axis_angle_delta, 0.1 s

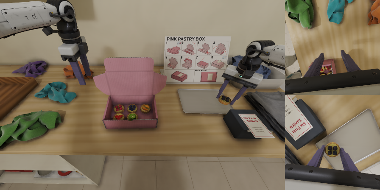R 586 -428 71, 0 0 -100, 69 73 0, 56. L 610 273 184, 0 4 -100, 100 -1 0, 64. Base. Camera 153 1 504, 73 1 -69, 1 -100 0

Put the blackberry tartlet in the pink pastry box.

right position: -1.2 5.2 1.0; rotation: 0.27 0.96 -0.01 0.2; gripper: 5.5
left position: 0.0 0.0 0.0
base: 0.0 0.0 0.0
